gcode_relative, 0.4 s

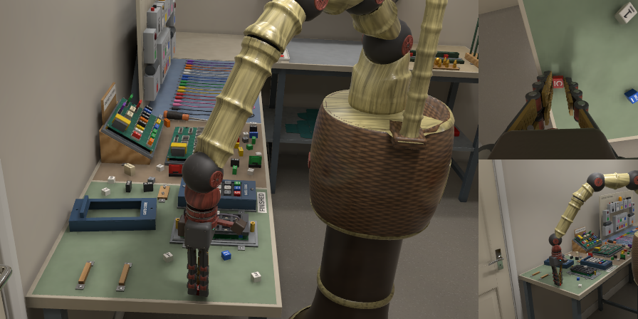R 439 536 29, 0 0 -100, -4 -100 0, 20. Base. Camera 284 1449 797, 8 -89 -44, -99 -11 5

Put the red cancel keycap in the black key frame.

G91 G1 X0.3 Y0.0 Z5.6 A0.0 B0.0 C0.0 S11.4
